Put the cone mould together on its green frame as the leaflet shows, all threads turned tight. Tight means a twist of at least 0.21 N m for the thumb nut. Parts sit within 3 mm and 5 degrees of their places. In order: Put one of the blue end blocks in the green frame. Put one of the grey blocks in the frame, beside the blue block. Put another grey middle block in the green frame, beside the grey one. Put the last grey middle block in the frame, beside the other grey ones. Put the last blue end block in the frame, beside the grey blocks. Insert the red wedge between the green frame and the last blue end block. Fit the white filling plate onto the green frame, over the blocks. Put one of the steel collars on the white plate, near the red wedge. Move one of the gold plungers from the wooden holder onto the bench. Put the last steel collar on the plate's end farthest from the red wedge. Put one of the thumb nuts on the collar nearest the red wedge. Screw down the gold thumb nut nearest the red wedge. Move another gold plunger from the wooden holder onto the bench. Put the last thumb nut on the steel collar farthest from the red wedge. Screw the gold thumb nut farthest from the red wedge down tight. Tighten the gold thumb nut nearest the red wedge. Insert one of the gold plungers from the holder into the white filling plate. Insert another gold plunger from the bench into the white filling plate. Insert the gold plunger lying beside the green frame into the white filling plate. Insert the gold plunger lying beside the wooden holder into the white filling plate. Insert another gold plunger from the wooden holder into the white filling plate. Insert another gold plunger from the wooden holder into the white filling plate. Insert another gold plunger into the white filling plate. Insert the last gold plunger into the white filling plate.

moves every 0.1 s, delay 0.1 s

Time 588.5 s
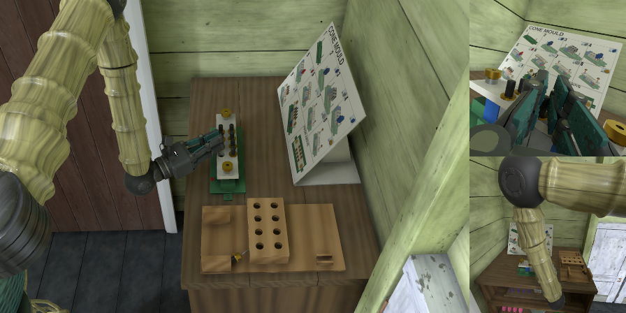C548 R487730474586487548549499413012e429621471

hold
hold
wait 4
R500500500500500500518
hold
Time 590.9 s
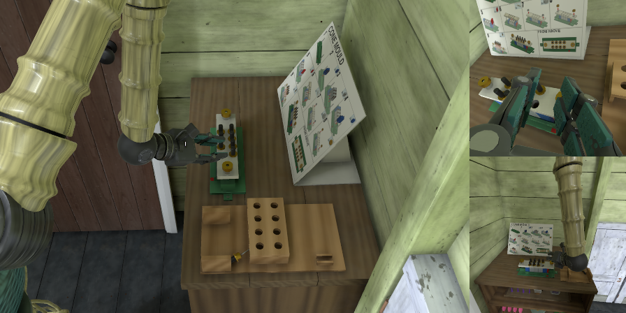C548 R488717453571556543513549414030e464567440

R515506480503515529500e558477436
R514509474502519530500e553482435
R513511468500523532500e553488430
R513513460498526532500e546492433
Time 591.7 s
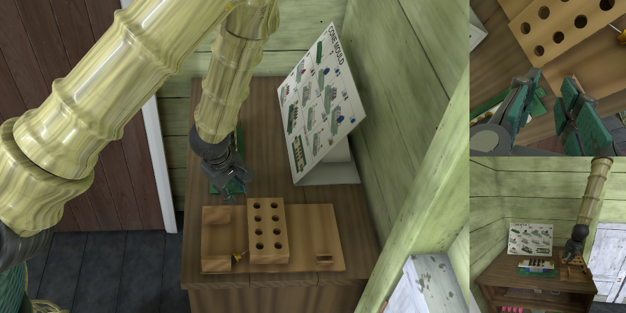C548 R499727424517597515422522441030e504554389

R508511452488533520500e455503570
R507507466490526514500e457512571
R505504480492517508500e467515554
R502502489495508503500e480510532
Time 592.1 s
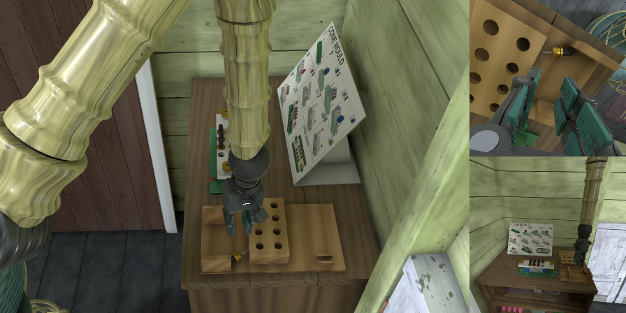C548 R502731406489599502402490482030e492555408

Re491505514
hold
hold
hold
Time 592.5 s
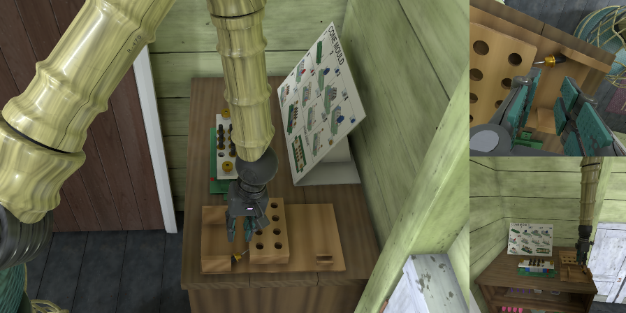C548 R502731403486599499401486490030e487557416

hold
hold
R499500500500501500500
R499500500
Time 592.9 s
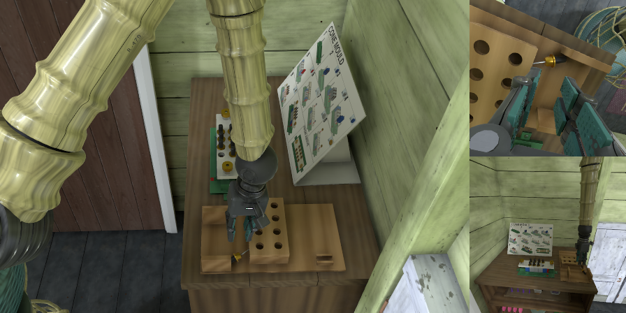C548 R502731403487599498401487490030e487557416

hold
hold
R500502494500500500470
R502505486
R504507477e528504474
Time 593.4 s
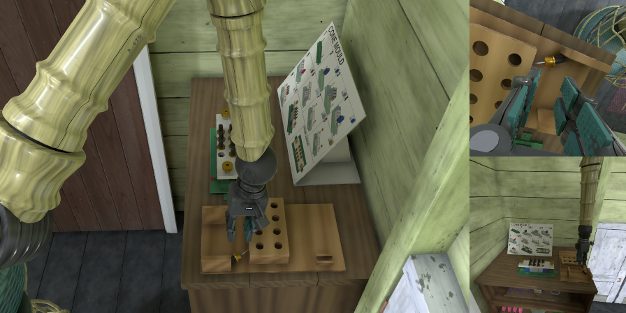C548 R502732402486599498401486490029e488558415

R504510471e535505465
R502515477e535511468
R499519488
R497520497
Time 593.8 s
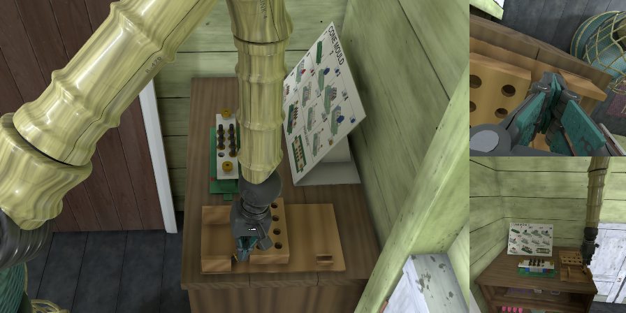C548 R504737392486599499401486490000e501561403

R497518500
R498513500
R499508499
R499504500
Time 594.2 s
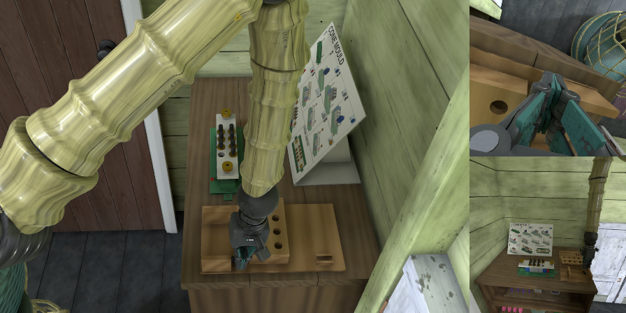C548 R503745391486599498401486490000e510568397

hold
hold
R499499500
hold
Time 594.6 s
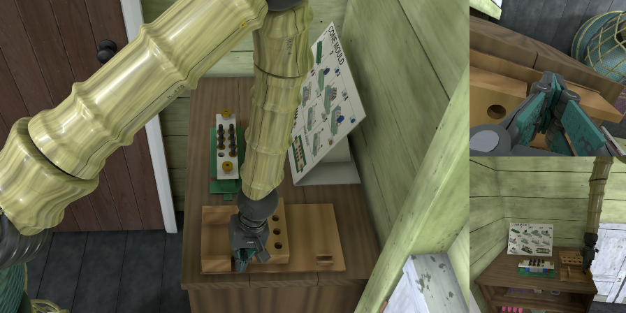C548 R503746391486599498401486490000e512569396

R499501500
R499502500
R499502503
R499502507
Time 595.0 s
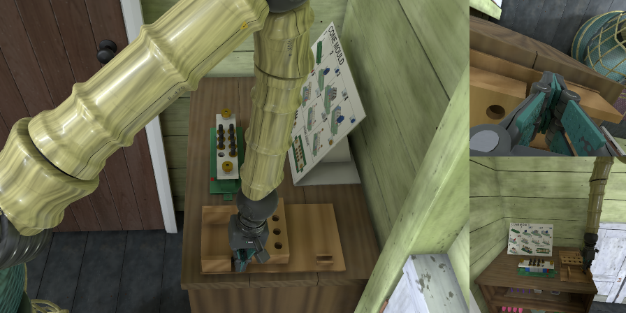C548 R503746391486599498401486490000e512569395

R499501510500501500500
R499501512
R499501512500503500500
R498501512500504500500
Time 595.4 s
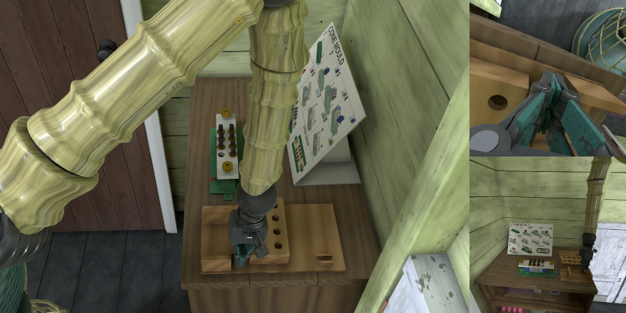C548 R502746395486599499401486491000e510569400

R498501512500504500500
R498501513500504500500
R498501513500504500500
R499501512
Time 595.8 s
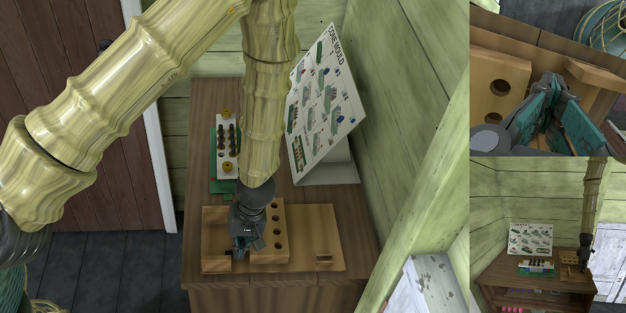C548 R502746400486599500401486497000e506569406

R499500512
R500501513
R500501511
R500501508
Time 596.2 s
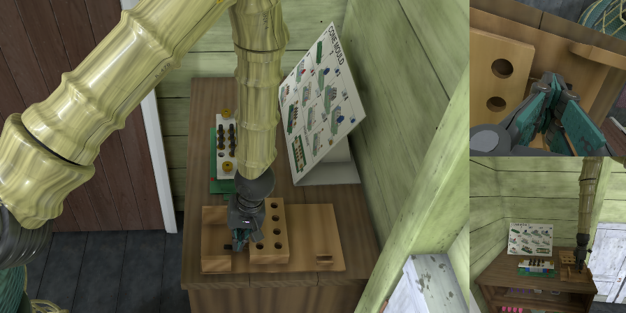C548 R502746405486599500401486499000e501570413

R500501504
hold
hold
R496500501500500500514
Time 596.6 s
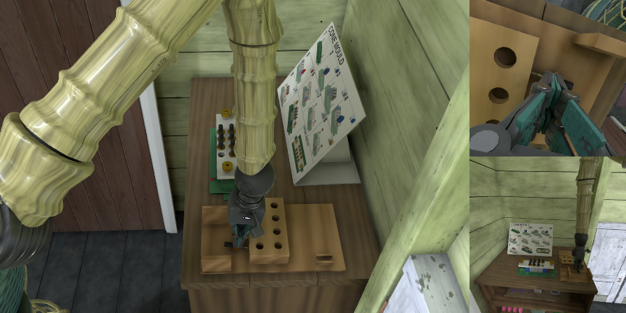C548 R502746407486599500401486499000e498570416

R493498500
R493492500
R494485500500501499500
R495479499499507499500
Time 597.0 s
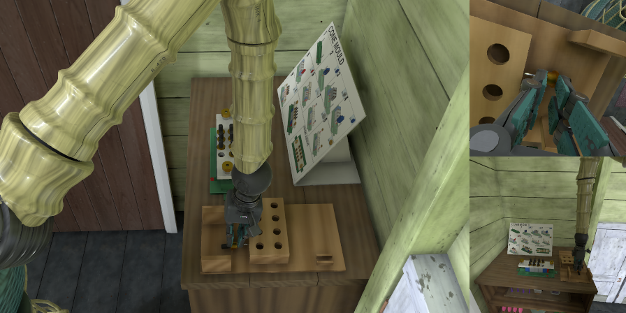C548 R500745408486599500401486499014e497568416

R497478498498514498500e478480504
R502485495497526496500e490485495
R508493492497536494500e503491487
R510499490497536494500e514495480
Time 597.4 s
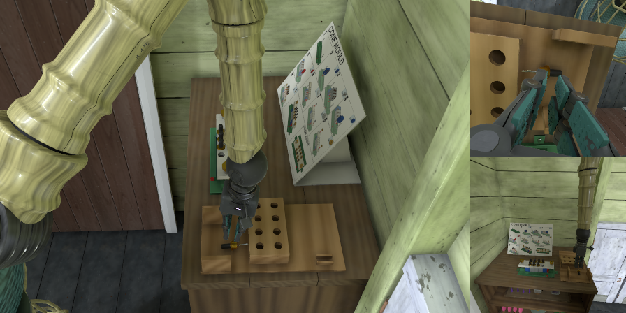C548 R499736407490599500403490521014e491561416

R509500492498532495500e507498492
R507500493499530495500e491503513
R507499493499535494500e480505526
R507498493500542493500e478505526
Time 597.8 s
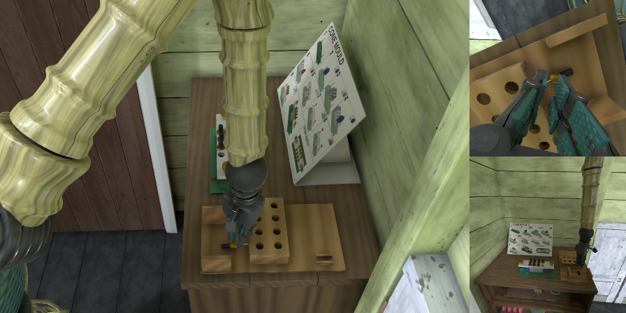C548 R503736403497600501425498566014e492560414

R508497493501544493500
R507497493502542493500
R505498495502532495500
R502498498501520497500
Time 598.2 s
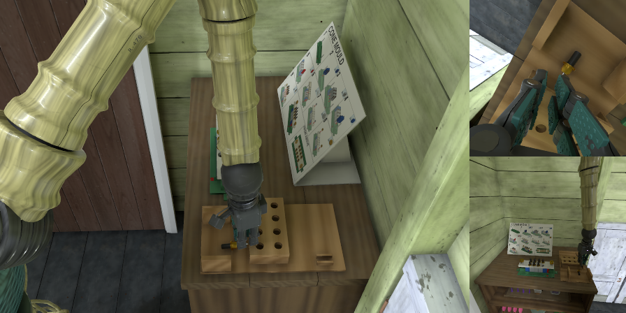C548 R507735400507600501478501598014e485561421

R500499499501510498500
hold
R500500500
hold
